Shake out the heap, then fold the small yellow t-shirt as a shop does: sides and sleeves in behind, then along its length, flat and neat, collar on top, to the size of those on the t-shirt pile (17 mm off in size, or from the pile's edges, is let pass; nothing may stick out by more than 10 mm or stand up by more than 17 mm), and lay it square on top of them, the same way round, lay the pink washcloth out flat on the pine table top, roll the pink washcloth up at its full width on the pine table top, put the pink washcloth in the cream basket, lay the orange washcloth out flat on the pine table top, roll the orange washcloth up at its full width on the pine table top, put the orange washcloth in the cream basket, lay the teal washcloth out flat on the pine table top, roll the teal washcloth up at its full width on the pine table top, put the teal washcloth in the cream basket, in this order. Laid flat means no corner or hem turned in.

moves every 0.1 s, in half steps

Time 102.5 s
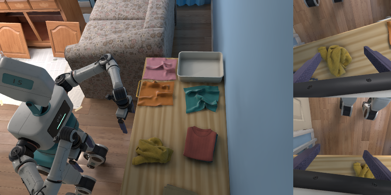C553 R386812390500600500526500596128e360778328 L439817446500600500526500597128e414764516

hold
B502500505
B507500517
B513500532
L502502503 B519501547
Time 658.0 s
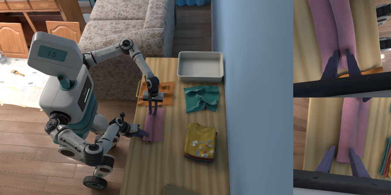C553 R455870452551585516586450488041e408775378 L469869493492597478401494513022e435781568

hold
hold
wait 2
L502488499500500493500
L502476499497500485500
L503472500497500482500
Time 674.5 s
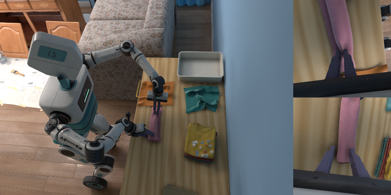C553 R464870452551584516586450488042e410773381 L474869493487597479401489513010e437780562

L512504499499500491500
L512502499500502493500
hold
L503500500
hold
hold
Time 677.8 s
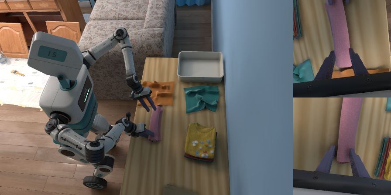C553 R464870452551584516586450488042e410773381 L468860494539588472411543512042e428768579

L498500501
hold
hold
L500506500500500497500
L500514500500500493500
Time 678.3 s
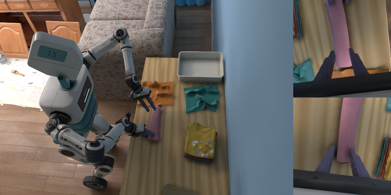C553 R464870452551584516586450488042e410773381 L468861494540587472411544512042e428768579

L499522498499500491500
L500526500499500491500
L503530500500500493500
L503530500
L504524499
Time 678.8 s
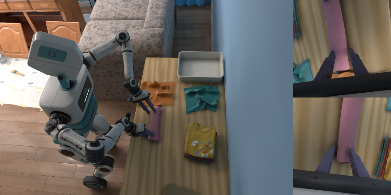C553 R464870452551584516586450488042e410773381 L468868494545584471414550512042e430775579

L504516499e504506495
L502508499e502500496
Le502500496
hold
hold
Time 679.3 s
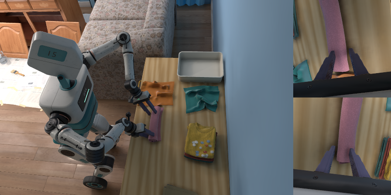C553 R464870452551584516586450488042e410773381 L469870494545584471414550511042e430775578

R500502500500500500489 L500504500500500500489
R500502500499500498500
R500504500 L501504502
R498504501
hold
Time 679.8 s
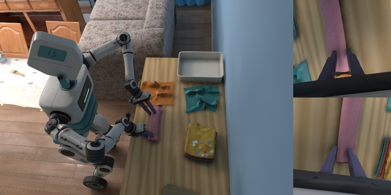C553 R464871452552584516586450489031e410774381 L469871494545584471414550511031e431776578

hold
hold
L500502500
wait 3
R500502500500500500489 L500500500500500500490
L498502501
R500504500
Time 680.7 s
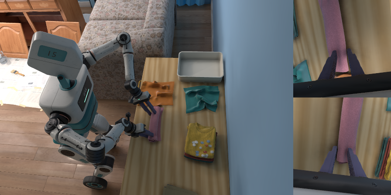C553 R464871452552584516585449489031e410774381 L469871494546584471414550512031e431776578

R502504499500500503500 L500504500
R500504500500500503497
R500502500 L500502500500500500497
hold
hold
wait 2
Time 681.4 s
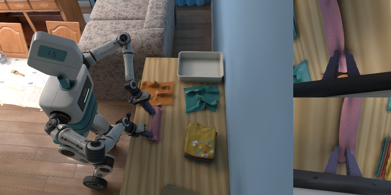C553 R464871452551585516586450489019e410774382 L469871494546584471414550511018e431777578

R499504498500500500495 L500502500500500500495
hold
R497504500 L500502500501500502495
R498504501501500502500 Le500508503
R500504500501500502495 L501504502500500503497
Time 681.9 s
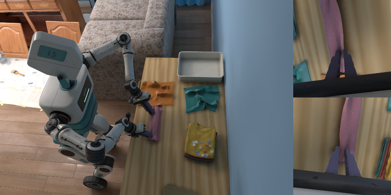C553 R464872452551584516586450489015e410774381 L469871494546584471414550512011e431777578

R500504500 L500504500498500501500
R499504498500500500496
hold
R500506500501500502496 L498504501501500502497
hold
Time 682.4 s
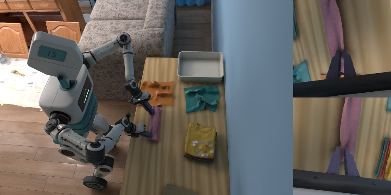C553 R464872452552584516585449488012e410774381 L469872494545584471414550512009e430778579

R499506498500500503504
hold
hold
R494504499500502503500 L494502502
R488502501499502506500 L490502503501500504500
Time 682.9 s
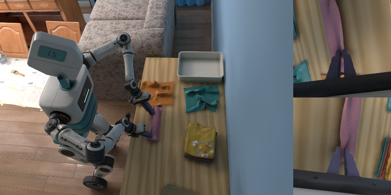C553 R464871452551584516586450488012e410774381 L468871494545584471414550512009e430778579

R482502503500500507500 L483500504501500509500
R477500502500500510500 L478498503503500510500
R474498501500500514500 L475496503503500510500
R472496503502500516500e494492495 L473494504503500515500
R472494503503500522500e492500489 L473492504503500522500
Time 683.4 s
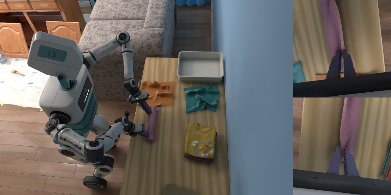C553 R458870453543589517590458488011e409772381 L462870495537589472410542512008e429775579

R476492500503502528500e495490496 L475490503503500528500
R487490499503500532500e500488503 L487490502503498532500
R497490500504500534504e502498503 L498492501504500537500
R503492498507500534500e506510505 L506492501504500537500
R506494498508500536500e510522507 L504492499501500536500
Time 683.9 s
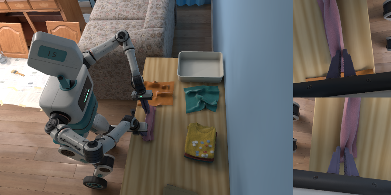C553 R455868453516596521598487486011e409771381 L460868495509596475402513513008e430771576

R506492498508500536500 L504492499501500536500
R506494498507500534500 L507494500501500536500
R508496497507500534500 L507496500501500536500
R509496499507500534500 L507496500503500535500
R509496499507502534500 L507496500503500535497
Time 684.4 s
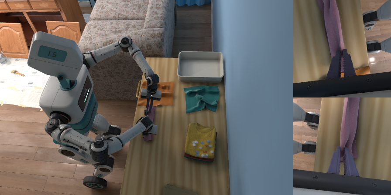C553 R457866453484594529597521487010e414780386 L462866495477594476403479513008e435779568

R508496497507502534500 L509498499502498533500
R510498497506502533500 L512498499502498533500
R515498497505500531500 L514498500503500532500
R519498496503500522500 L517500500502500523500
R522500497501500512500 L520500498501500512500
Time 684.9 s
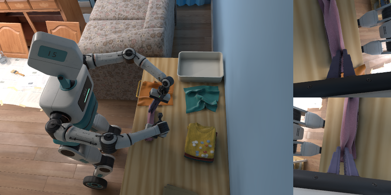C553 R460865453458584535587549488010e421791402 L465865494450584477413452512007e439789552

R525500494498500501500 L525500497503500500500
R527504493495500493500 L527502496503500493500
R529504492495500489500 L527504496503500490500
R530504493495498489500 L528504497502502489500
R530504493496498488500 L530506498502502486500
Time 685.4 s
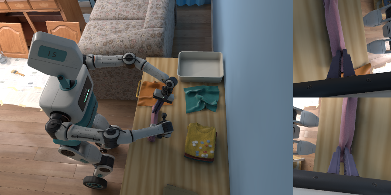C553 R467866451461586533588545487010e423792410 L471865493453585478412454512007e439791544

R530506493494498485500 L532506497503502483500
R531508492491500477500 L531508495501500477500
R530512493492500471500 L529512496501500470500
R525512497493500470500 L524512500500500468500e497462547
R519512496495500472504e489468457 L519512499499502471500
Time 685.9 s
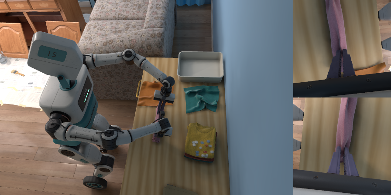C553 R475868450480594526596524486010e421787403 L479868492474594479404476513006e439785550

R515508497495500476500 L514510500500500476500
R510508497496500483500 L510510500500500483500
R505508497497500492500
L504506502500500497500
hold
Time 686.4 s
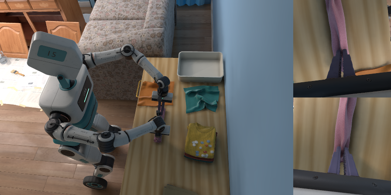C553 R477869450492597524598511486009e420783398 L481868491486597479402488513006e439781554

hold
hold
hold
R505504497499500496517
R509502496500500493500
R512502496499498491500
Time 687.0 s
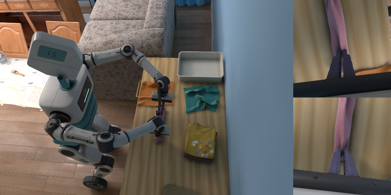C553 R478868450496597524599508486009e419782397 L481868491486597479402489513006e438781554

R509502496497498492500
R505502497
hold
hold
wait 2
R503492500499500496500
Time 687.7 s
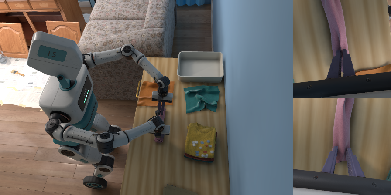C553 R479868449498597522599505487026e419782397 L482869491486597479402489513006e438781554

R503482500499500491500
R501472502501502487500
R501470502500502483500
R500472500497500478500
R496478501495500472500
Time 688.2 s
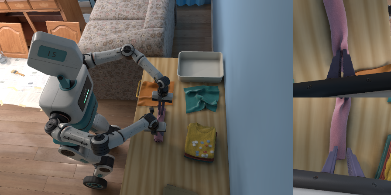C553 R480861449515597520598488486026e415774390 L482869492486597479402489513006e438781554

R490484503495500469500
R482488503496500471500
R482494503498500477500
R485496503498500484500
R491500501500500493500
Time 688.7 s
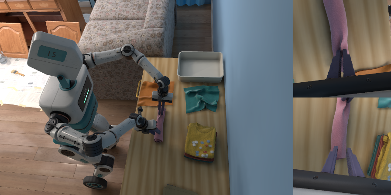C553 R475859450536591518593465487026e410764385 L482869492486597479402489513006e438781554

hold
R500502500
hold
R500500500500500500516
R497504500499500496500
R493510500498498494500
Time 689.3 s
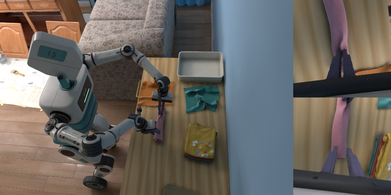C553 R475859450538591518592464487039e409764384 L482869492486597479402489513006e438781554

R488518504497498490500e498518487
R487524502498500487500e499532481
R491526501498500484500
R496528501497500482500
R498530501499500488500
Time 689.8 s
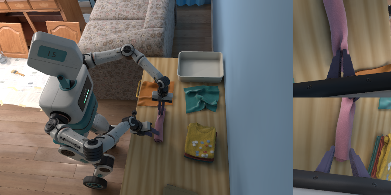C553 R472865450549586516587452489042e409770382 L482869492486597479402489513006e438781554

R503528500
R504522499
R503516500499498498500
R503510500
R503504500500500500500
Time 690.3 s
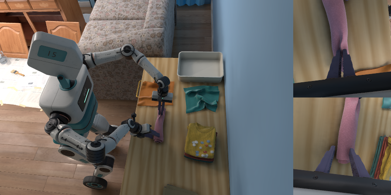C553 R473870450551584516586450489042e410774382 L482869492486597479402489513006e438781554

hold
R500500500
hold
L501506502500500497517
L504504502499500496500
L507504500500498493500
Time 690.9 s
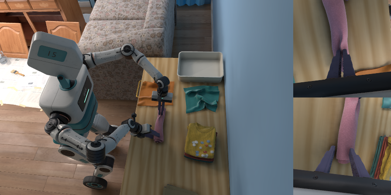C553 R473870450551584516586450489042e410774382 L482868492488597479401490513013e438781555

L507502500500498493500
L506500498500500493500
hold
L502502499499500498500
hold
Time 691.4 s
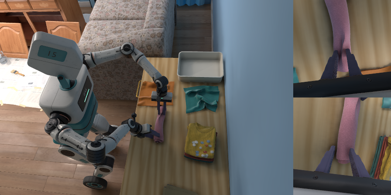C553 R473870450551584516586450489042e410774382 L483869491492597478401495513023e438780556

hold
hold
L500486500500500493500
L500472500498500484500
L502464499497500482500
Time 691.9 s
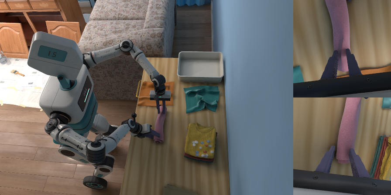C553 R473870450551584516586450489042e410774382 L483865491500597477401503513023e437776560

L502466499498500484500
L500480500499500488500
L500494500
L500500500
hold
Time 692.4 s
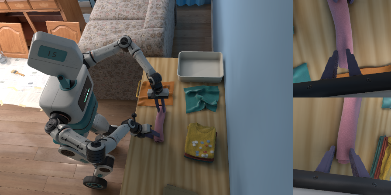C553 R473870450551584516586450489042e410774382 L483861491506597477401509513023e435772563

hold
L500500500500500500519
L497500502499500496500
L492498503498500487500
L490496503498500477500
L485494503497500472500
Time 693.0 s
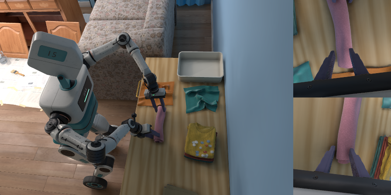C553 R473870451551584516586450489042e410774382 L482860492518595476403522513042e433768567

L481494501496502471500e480476534
L480494502496502471500e483490534
L484494502495500476500e488500528
L490494500496500483500e492506520
L496498501499500491500
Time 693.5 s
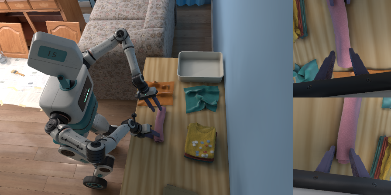C553 R473870450551584516586450489042e410774382 L477859492538588472410543512042e430766574

hold
hold
hold
L499506498499500498500
L497512500500500497500
L498520501499500496500
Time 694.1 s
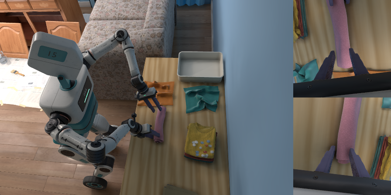C553 R473870450551584516586450489042e410774382 L477860492540587472411544512042e430767575

L500524500500500493500e506530505
L500526500500500493500e507544510
L503528500499500491500e504534509
L503528500e504524502
L502526499
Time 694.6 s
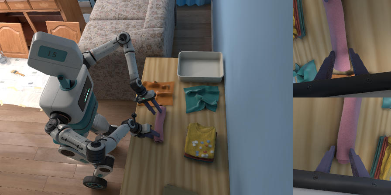C553 R473870450551584516586450489042e410775382 L477867492545585471414550512042e431775576

L504520499
L503514500
L503506500
hold
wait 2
R500502500500500500489 L500502500500498500489
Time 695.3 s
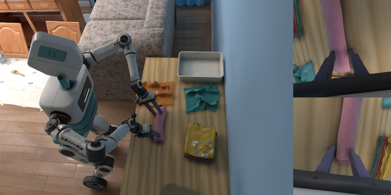C553 R473870450551584516586450489042e410774382 L478870492545584471414550512042e432777576

hold
R500502500500502500500 L499504498
R500504500
hold
hold
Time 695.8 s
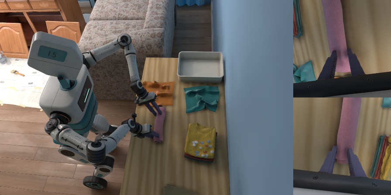C553 R473871450552584516586450488032e411775382 L478871492545584472414550511031e432778575

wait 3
R499502498501500502490 L500504500500500500490
R499504498501500502490
R500504500500500500490 L500504500
R500504500 L500506500
R498504501500500500494
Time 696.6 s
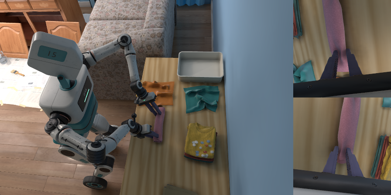C553 R473871450552584516586450488022e410775381 L478871492546584471414550511023e432778575

L501504502501500502496
hold
hold
R502504499500500503500 L501504502500500500500
hold
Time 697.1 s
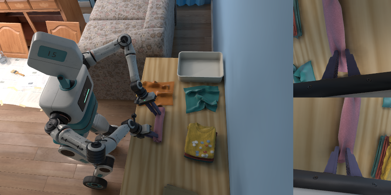C553 R473871450551584516586450488019e410775382 L478871492545584471414550511020e432778575

hold
R500502500500500500504 L501504502501500502503
hold
hold
R500500500 L502500499500500500497
